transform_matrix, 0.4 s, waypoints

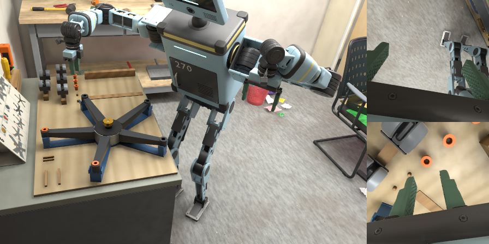R 380 -510 123, 0 0 -100, -94 -34 0, 36. L 298 398 275, 0 0 -100, 0 -100 0, 110. Base. Camera 1401 678 930, -72 -39 -58, -53 84 9
right matrix: 0.338 -0.941 0.004 0.380 -0.941 -0.338 -0.002 -0.510 0.003 -0.003 -1.000 0.123; gripper: 0.036
left matrix: 1.000 0.001 0.000 0.298 0.001 -1.000 0.000 0.398 0.000 0.000 -1.000 0.275; gripper: 0.110
base: 0.000 0.000 0.000

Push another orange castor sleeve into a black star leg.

right matrix: 0.342 -0.940 -0.002 0.383 -0.940 -0.342 -0.006 -0.509 0.005 0.005 -1.000 0.047
left matrix: 1.000 0.001 0.000 0.297 0.001 -1.000 -0.001 0.398 0.000 0.001 -1.000 0.275
base: -0.001 0.000 0.000
